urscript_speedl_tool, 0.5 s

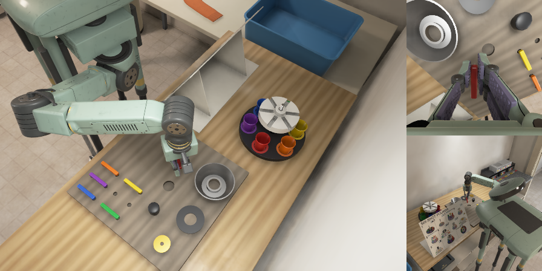R -36 808 396, -1 100 -1, -95 -1 -31, 11. Base. Camera 1826, 3 85 53, 100 -4 0

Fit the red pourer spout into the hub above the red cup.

speedl(in_tool([-0.043, -0.225, -0.045, 0.00, 0.00, 0.78]), a=5)
rq_move(241)
set_base([0.000, 0.000, 0.000])
